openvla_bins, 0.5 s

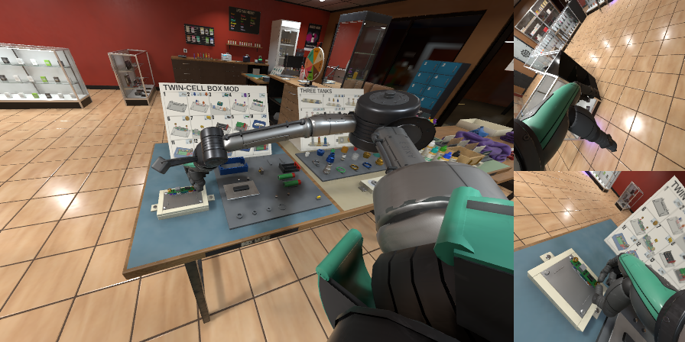R -188 48 526, -13 78 61, -60 -55 58, 0, tips 17 36 106, 19 55 108, 7 44 72, -10 41 65, -21 40 59. L -550 45 29, -9 81 59, 95 25 -20, 96, tips 15 12 123, 21 -106 124, 4 -106 125, -13 -107 122, -28 -104 102. Base. Head -40 30. Camera 400, 9 -81 -59

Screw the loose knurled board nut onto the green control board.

128 128 128 128 128 128 13 124 122 129 130 136 130 128 128 128 128 128 128 128 128 128 128 128 128 128 128 128 255 128 128 128 128 128 128 128 128 128 128 128 128 128 128 128 128 128 128 128 128
